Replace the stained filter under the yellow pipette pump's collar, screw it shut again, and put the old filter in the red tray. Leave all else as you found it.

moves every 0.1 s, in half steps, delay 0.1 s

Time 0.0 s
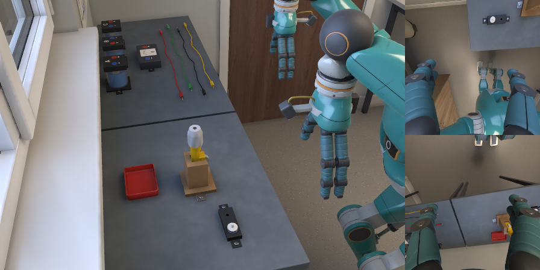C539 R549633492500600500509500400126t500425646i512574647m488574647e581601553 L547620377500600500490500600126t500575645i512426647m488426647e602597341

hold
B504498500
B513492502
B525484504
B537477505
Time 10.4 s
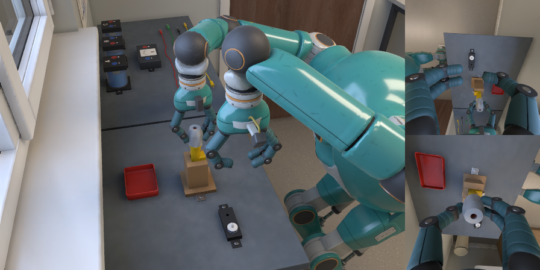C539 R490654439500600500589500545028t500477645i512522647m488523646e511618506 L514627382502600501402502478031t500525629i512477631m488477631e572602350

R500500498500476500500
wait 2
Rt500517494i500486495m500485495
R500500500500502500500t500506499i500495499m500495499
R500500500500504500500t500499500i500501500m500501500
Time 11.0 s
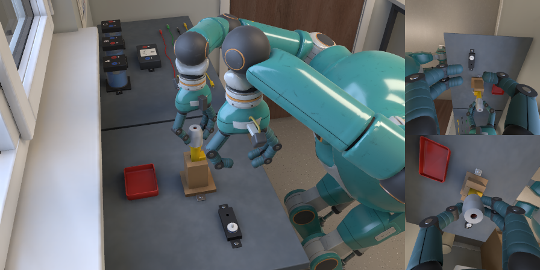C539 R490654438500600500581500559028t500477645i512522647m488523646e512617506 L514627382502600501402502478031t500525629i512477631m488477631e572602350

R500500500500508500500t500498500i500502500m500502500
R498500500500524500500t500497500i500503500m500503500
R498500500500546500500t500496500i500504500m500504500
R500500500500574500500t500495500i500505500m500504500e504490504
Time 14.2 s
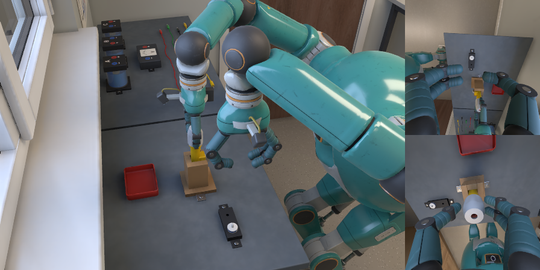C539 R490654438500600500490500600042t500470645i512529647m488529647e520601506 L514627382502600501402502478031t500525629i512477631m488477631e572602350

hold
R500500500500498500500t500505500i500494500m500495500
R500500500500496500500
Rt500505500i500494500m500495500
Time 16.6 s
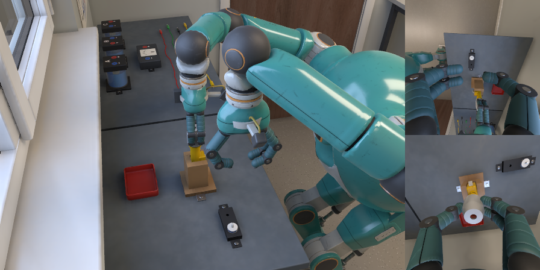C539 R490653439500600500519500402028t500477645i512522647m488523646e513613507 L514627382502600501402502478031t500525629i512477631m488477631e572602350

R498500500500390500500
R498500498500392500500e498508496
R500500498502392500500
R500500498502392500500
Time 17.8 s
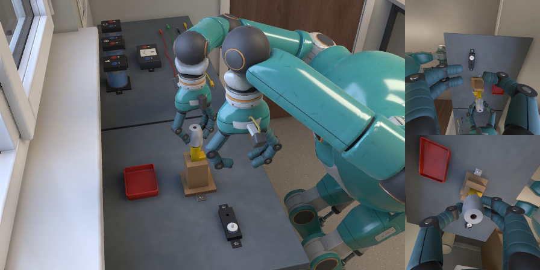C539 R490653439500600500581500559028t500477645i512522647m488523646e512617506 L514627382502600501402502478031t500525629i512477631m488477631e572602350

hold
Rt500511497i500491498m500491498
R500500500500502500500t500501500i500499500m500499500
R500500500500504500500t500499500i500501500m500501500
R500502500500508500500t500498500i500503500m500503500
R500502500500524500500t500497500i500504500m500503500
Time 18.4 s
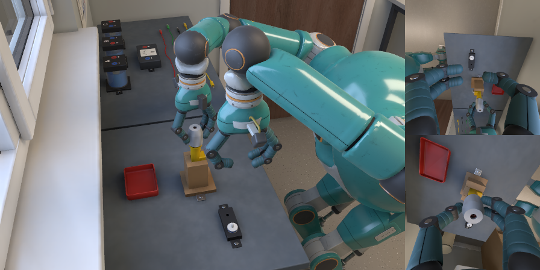C539 R490653438500600500582500558032t500475646i512523647m488525647e512617506 L514627382502600501402502478031t500525629i512477631m488477631e572602350

R500500500500546500500t500495500i500506500m500505500
R500500502500574500500m500503500e504488504
R500500502500596500500i500502500
R500500502500606502500
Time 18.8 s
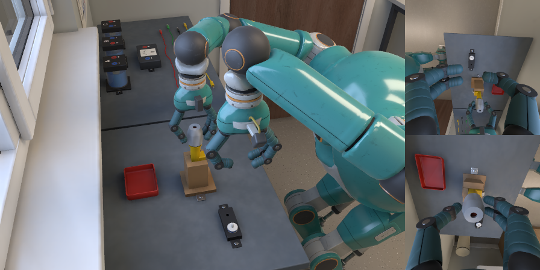C539 R490653438500600500593500536040t500471646i512528647m488529647e512616506 L514627382502600501402502478031t500525629i512477631m488477631e572602350

R500500502500608502500e504486504
R500498502500608500500
R500498502498608500500
R502500500498608500500e504488504
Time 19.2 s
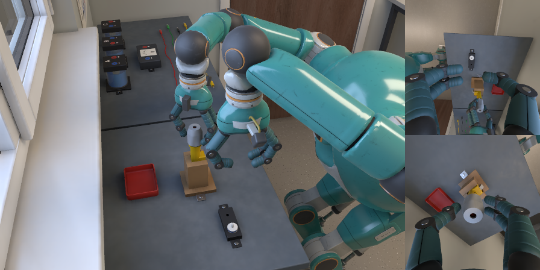C539 R490653439500600501587500451042t500470646i512529647m488529647e513613507 L514627382502600501402502478031t500525629i512477631m488477631e572602350

R502500500500610500500
R502500500500610500500e508484502
R500500502500608500500
R500498502500608500500
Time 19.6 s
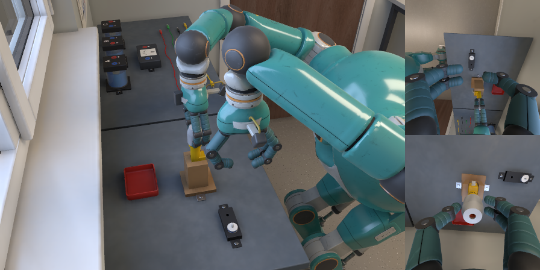C539 R490654439500600500525500403042t500470646i512529647m488529647e514611507 L514627382502600501402502478031t500525629i512477631m488477631e572602350

R502500500498608500500e506484502
R502502498498608500500
R502500498500608500500e512480499
R502500498500608500500
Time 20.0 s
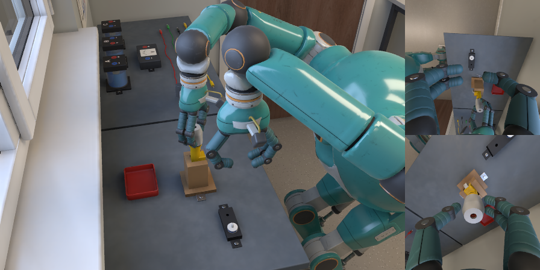C539 R491653439500600500457500410042t500470646i512529647m488529647e515607508 L514627382502600501402502478031t500525629i512477631m488477631e572602350

R500498498500608500500
R500500500500608500500e510484499
R500500498500608500500
R500500498498608502500
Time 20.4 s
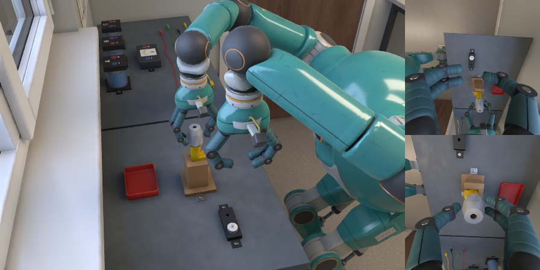C539 R491653439500600500405500468042t500470646i512529647m488529647e517604507 L514627382502600501402502478031t500525629i512477631m488477631e572602350

R500500498500608500500
R498498498500608500500
R498500498500608500500e500504500
R498500500498608500500
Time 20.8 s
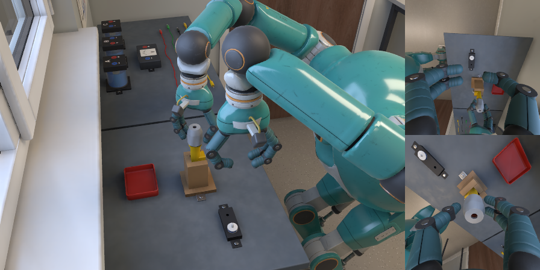C539 R491653438500600500411500546042t500470646i512529647m488529647e519602506 L514627382502600501402502478031t500525629i512477631m488477631e572602350

R498502500498606500500
R500500500500588500500
R500500500500566500500
R500498500500536500500
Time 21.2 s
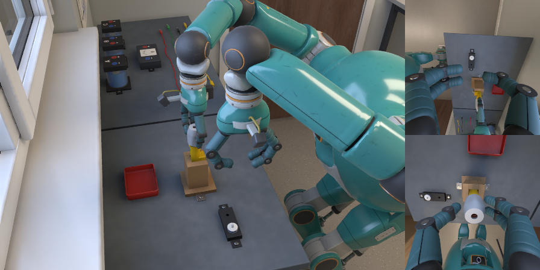C539 R490653438500600500468501595042t500470646i512529647m488529647e520601506 L514627382502600501402502478031t500525629i512477631m488477631e572602350

R500500500500512500500
hold
hold
R500500500500498500500t500504500i500495500m500495500
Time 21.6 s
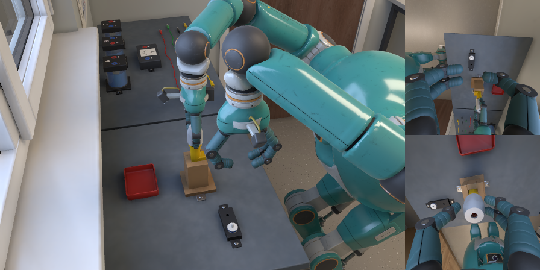C539 R491653438500600500491500600042t500470646i512529647m488529647e520601506 L514627382502600501402502478031t500525629i512477631m488477631e572602350

Rt500505500i500494500
R500500500500496500500t500505500i500494500m500494500
R500500500500492500500t500505500i500494500m500494500
R500500500500476500500t500501500i500494500m500494500
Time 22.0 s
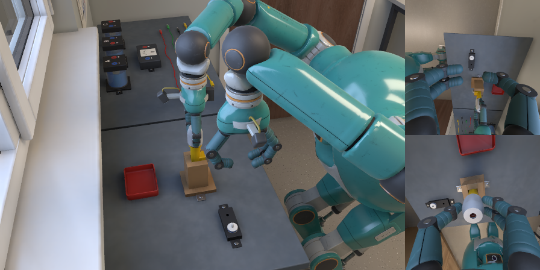C539 R491653438500600500489500599034t500474646i512524647m488525647e520601506 L514627382502600501402502478031t500525629i512477631m488477631e572602350

R500500500500454500500t500505499i500496499m500496499e498502500
R502500500500426500500t500513495i500490496m500491496
R502500500500404500500t500521492i500484494m500486495
R502500500500394500500t500522491i500483493m500484494
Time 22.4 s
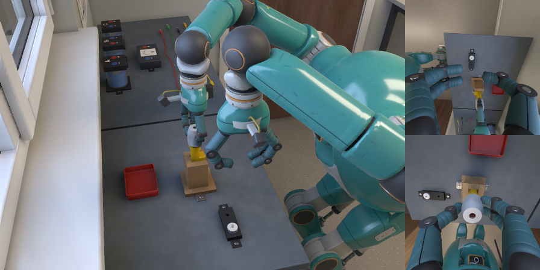C539 R491653438500600500457500590031t500475646i512522647m488523647e519602507 L514627382502600501402502478031t500525629i512477631m488477631e572602350

R502498502500392500500t500522492i500483494m500484495e492512504
R502498502500392500500t500521492
R502498500500392500500
R500500502500392500500e492512504
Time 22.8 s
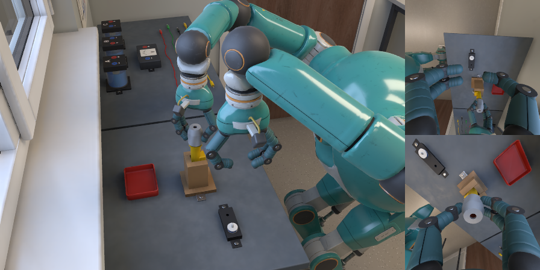C539 R491653439500600500406500533029t500476645i512522647m488522646e517605508 L514627382502600501402502478031t500525629i512477631m488477631e572602350

R500500502500390500500
R500500502502390500500
R498500502502392500500
R498500500500392500500e494512500
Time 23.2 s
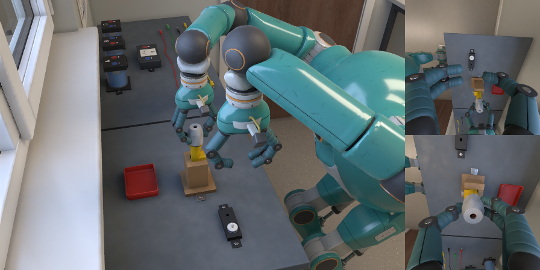C539 R491653439500600500407500464029t500476645i512522647m488522646e515609508 L514627382502600501402502478031t500525629i512477631m488477631e572602350

R498500502500392500500
R498498502500392500500
R500500500500392500500e494514498
R498500500500392500500
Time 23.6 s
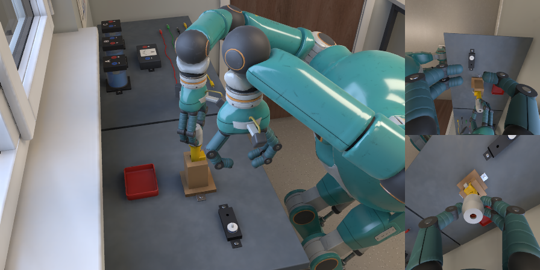C539 R490653439500600500470500405029t500476645i512522647m488522646e513612508 L514627382502600501402502478031t500525629i512477631m488477631e572602350

R498500500500392500500e496510496
R498500500500390500500
R498500500500390500500
R500500498500392500500e498506494
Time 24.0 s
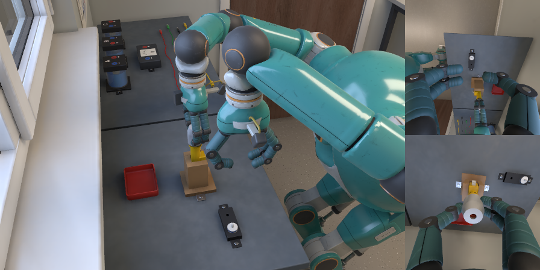C539 R490653439500600500547500412029t500476645i512522647m488522646e512615507 L514627382502600501402502478031t500525629i512477631m488477631e572602350

R500500498502392500500
R500500498500392500500
R498500498500390500500
R500500498500392500500e500504498
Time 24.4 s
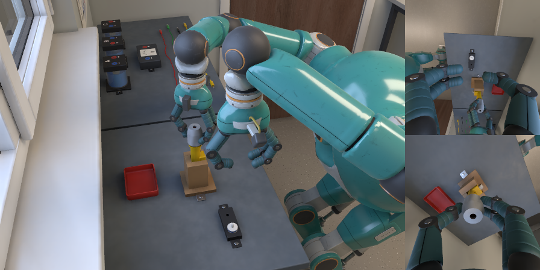C539 R490653439500600500593500463029t500476645i512522647m488522646e511617506 L514627382502600501402502478031t500525629i512477631m488477631e572602350

R500500498500396500500e504490500
R500500498500412500500
R500500500500432502500e502492502
R500500500500462500500
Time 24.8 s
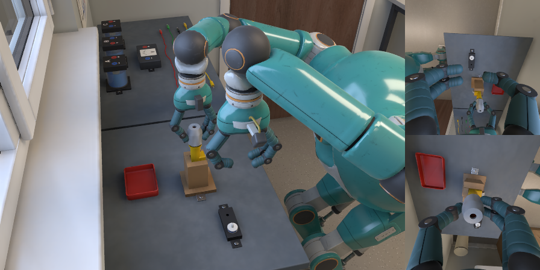C539 R490653438500600500589499545029t500476645i512522647m488522646e512617505 L514627382502600501402502478031t500525629i512477631m488477631e572602350

hold
hold
hold
Rt500511497i500491498m500492498
R500500500500502500500t500501500i500499500m500499500
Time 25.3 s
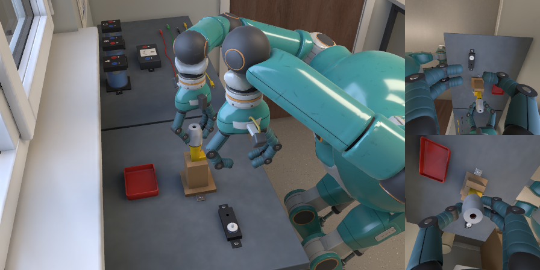C539 R490653438500600500581499559029t500476645i512522647m488522646e512616506 L514627382502600501402502478031t500525629i512477631m488477631e572602350

R500500500500504500500t500499500i500501500m500501500
R500500500500508500500t500498500i500503500m500503500
R500500500500524502500t500497500i500504500m500503500
R500500500500546502500t500495500i500506500m500505500
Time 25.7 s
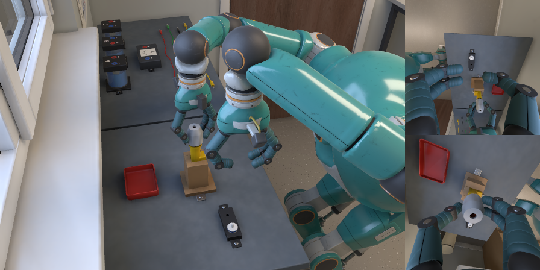C539 R490653438500600500584499555034t500474645i512525647m488525647e512616506 L514627382502600501402502478031t500525629i512477631m488477631e572602350

R500500500500574500500t500497500
R500500502498598500500t500498500i500502500e502490504
R500500502500608500500i500500499m500501500
R500498502500610500500
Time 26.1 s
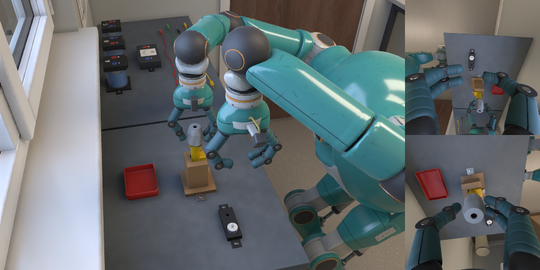C539 R490653439500600500600500499042t500470645i512529647m488529647e512615506 L514627382502600501402502478031t500525629i512477631m488477631e572602350

R500500500500610500500e506488506
R500500502500610500500
R502500502500610500500
R502500502500610500500e506486504
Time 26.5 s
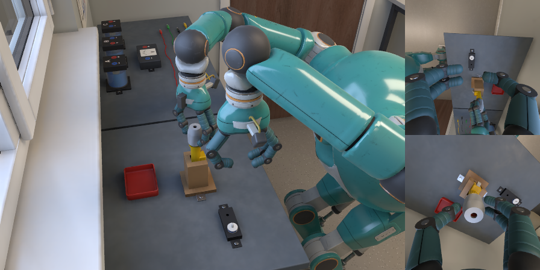C539 R490653439500600500568500427042t500470645i512529646m488529647e513612507 L514627382502600501402502478031t500525629i512477631m488477631e572602350

R500500500498610500500
R500500500498608500500e508482506
R502500500500610500500
R502498500500610500500
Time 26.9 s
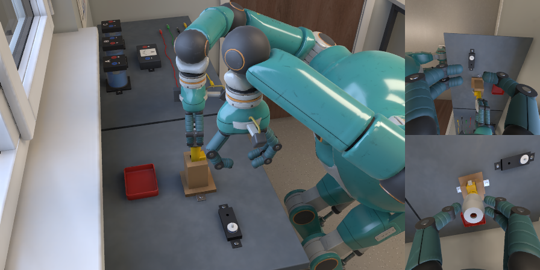C539 R490653439500600500493500400042t500470645i512529646m488529647e514609508 L514627382502600501402502478031t500525629i512477631m488477631e572602350

R502500498500608500500e508486498
R502500500500610500500
R502500498500610500500e510484499
R500500498498610500500
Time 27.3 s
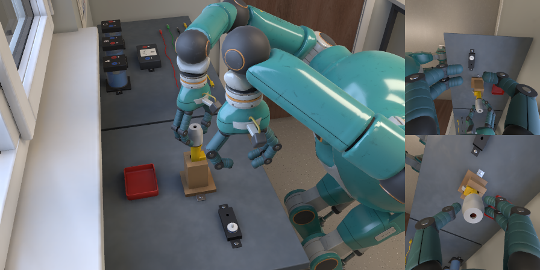C539 R491653439500600500423500436042t500470645i512529646m488529647e516606508 L514627382502600501402502478031t500525629i512477631m488477631e572602350

R500500498498610500500e512480499
R500500500500610500500
R500498498500610500500
R500500498500606500500e502496496
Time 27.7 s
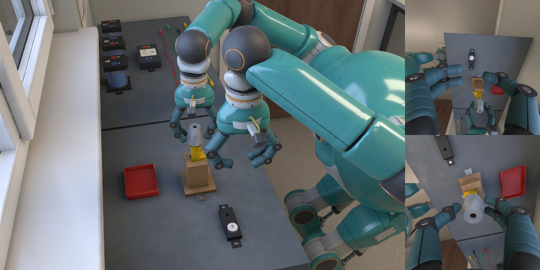C539 R491653439500600500401500512042t500470645i512529646m488529647e518603507 L514627382502600501402502478031t500525629i512477631m488477631e572602350

R498500498500588500500
R498502500500566500500
R500500500500536500500
R502500500500512500500
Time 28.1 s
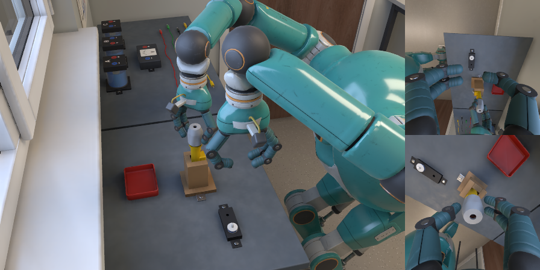C539 R491653438500600500424500565042t500470645i512529646m488529647e519602506 L514627382502600501402502478031t500525629i512477631m488477631e572602350

R500500500
hold
Rt500504500i500496500m500495500
Rt500505500
R500500500500498500500t500505500i500496500m500494500
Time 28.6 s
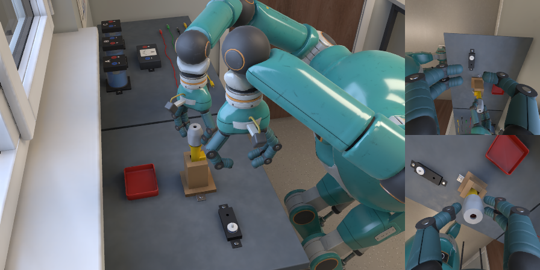C539 R491653438500600500425500566038t500472645i512527646m488527647e519602506 L514627382502600501402502478031t500525629i512477631m488477631e572602350

R500500500500496500500t500505500i500496500m500494500
R500500500500492500500t500502500i500496500m500494500
R500500500500476500500t500499500i500496500m500500499
R500500500500454500500t500505499i500498500m500496499
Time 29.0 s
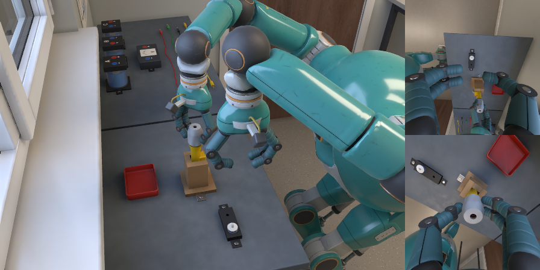C539 R491653438500600500422500562032t500475646i512523646m488523647e519602506 L514627382502600501402502478031t500525629i512477631m488477631e572602350

R500500500500426500500t500514496i500493498m500490497
R502500502500404500500t500521492i500487496m500484495e492512506
R500500502500392500500t500522491i500485495m500482494
R500498502500390500500i500484495m500481494
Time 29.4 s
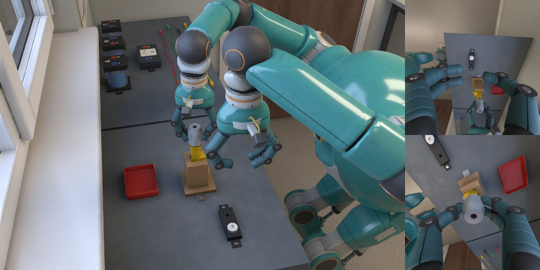C539 R491653439500600500400500509028t500477645i512522646m488523647e517604507 L514627382502600501402502478031t500525629i512477631m488477631e572602350

R500498502500390500500t500515495i500489497m500485496e492512502
R500498502500390500500m500486496
R500498502502390500500
R498500502502390500500e492516498
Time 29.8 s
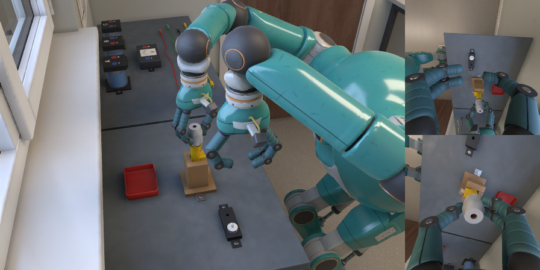C539 R491653439500600499425500434028t500477645i512522646m488523647e515607508 L514627382502600501402502478031t500525629i512477631m488477631e572602350

R498500500500390500500
R498500502500390500500e494510500
R498500502500390500500
R498498500502390500500
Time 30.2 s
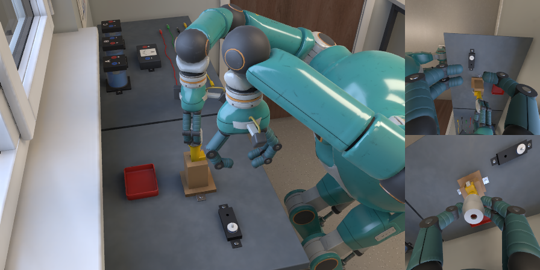C539 R490653439500600499497499400028t500477645i512522646m488523647e514611508 L514627382502600501402502478031t500525629i512477631m488477631e572602350

R498500500502390500500e496512494
R498500498500390500500
R500498498500390500500
R500500498502390500500e498510492
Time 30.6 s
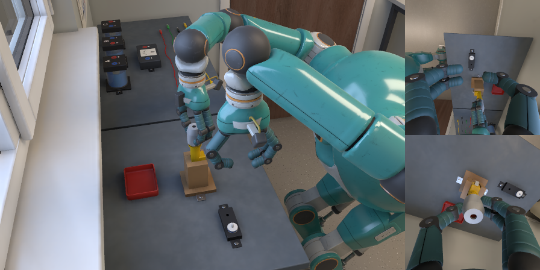C539 R490653439500600499570499429028t500477645i512522646m488523647e512614507 L514627382502600501402502478031t500525629i512477631m488477631e572602350

R500500498502390500500
R500498498500390500500e498508496
R500500498500390500500t500517494i500487496m500485495
R500500498500394500500t500519493i500486495m500483494e500504498
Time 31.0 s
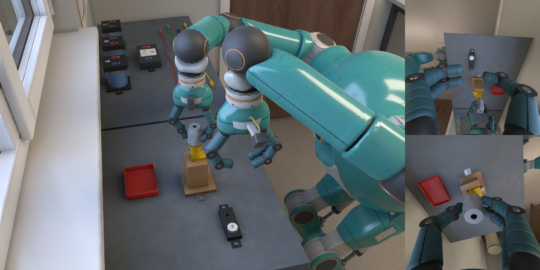C539 R490652439500600500600500502028t500477645i512522646m488523647e512616506 L514627382502600501402502478031t500525629i512477631m488477631e572602350

R500500498500412500500t500521492i500484495m500481494
R500498500500434500500
R500496500500462500500
R500492498t500519493i500487496m500484495
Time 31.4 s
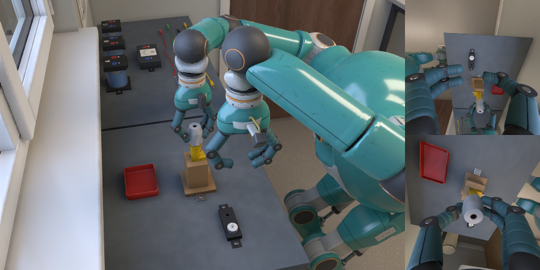C539 R490652438500600500582499557028t500477645i512522646m488522647e512617505 L514627382502600501402502478031t500525629i512477631m488477631e572602350

R500486498t500515495i500490497m500487496
R502486500
hold
R500498500
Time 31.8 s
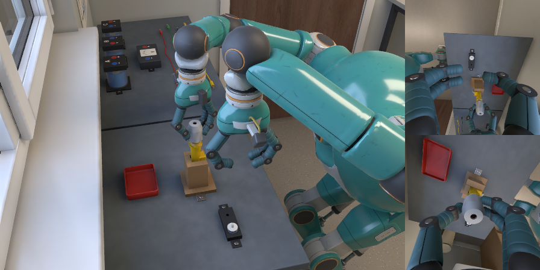C539 R490650438500600500581500559028t500477645i512522646m488522647e512616504 L514627382502600501402502478031t500525629i512477631m488477631e572602350

hold
hold
R500486500
R500470500
R500448502
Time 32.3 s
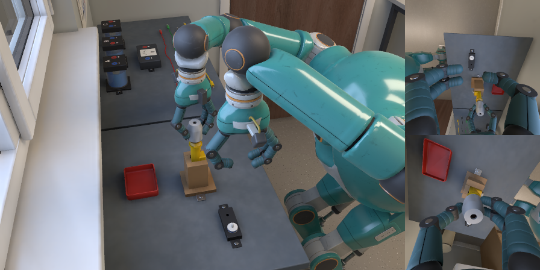C539 R490649438500600500581500559028t500477645i512522646m488522647e513616504 L514627382502600501402502478031t500525629i512477631m488477631e572602350

R499436510
R498440538500502500500e511464525
R496454570500504502500e498462566 L500500502
R493474598500508500500e489474598 L495502514e486506503
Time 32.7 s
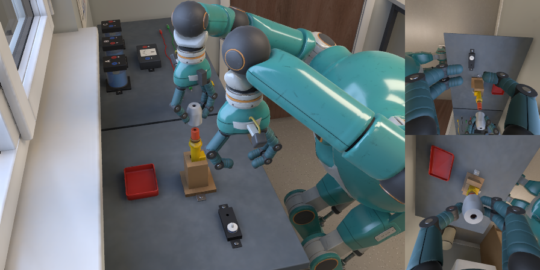C539 R490637441500600500581500559028t500477645i512522646m488522647e516609504 L514627382502600501402502478031t500525629i512477631m488477631e572602350

R494492606500512500500e486490607 L489504525e476508507
R492500610500516500500e496490612 L482510541e465506512
R494500608500516498500t500517494i500488496m500485496e504490608 L477512555e461500522
R496500608500518498500t500520493i500486495m500484495e507500599 L472514571
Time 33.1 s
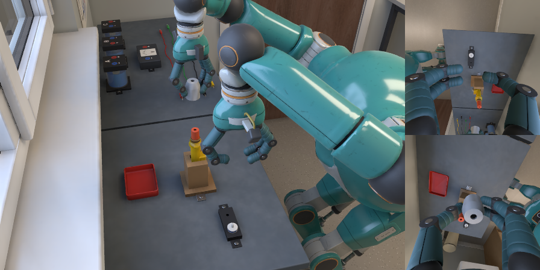C539 R489634461499600500585501553028t500477645i512522646m488522647e514605527 L513628385502600501402502478031t500525629i512477631m488477631e568603352

R494502604500518500500t500515495i500489497m500487496e509508593 L465516582
R493502594502518500500e514508581 L461518590
R496500582502518498500e514506565 L461518592
R496500566500518498500i500489496e513508553 L463518592500500500500
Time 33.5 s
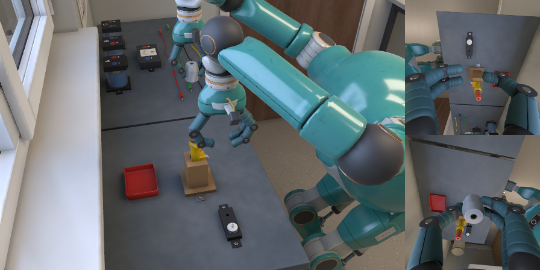C539 R488634486499600500592501540028t500477645i512522646m488522647e516606547 L505632404502600500402502478031t500525629i512477631m488477631e557601360

R497500554500516500500e514506543 L463520590
R498500540502510500500 L463518588
R499498526502506500500 L463518584
R499500512500504500500 L470522572
